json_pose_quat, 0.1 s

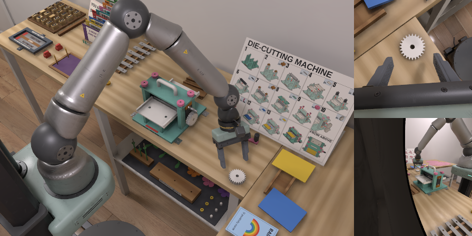R 415 -344 63, -23 -35 -91, -86 51 2, 70. Camera -168 -634 981, 50 45 -74, 63 -78 -5
{"arm": {"position": [0.415, -0.344, 0.063], "rotation": [0.190, 0.486, -0.848, 0.097], "gripper": 0.070}}

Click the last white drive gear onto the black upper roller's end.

{"arm": {"position": [0.409, -0.354, 0.054], "rotation": [0.202, 0.480, -0.847, 0.110]}}
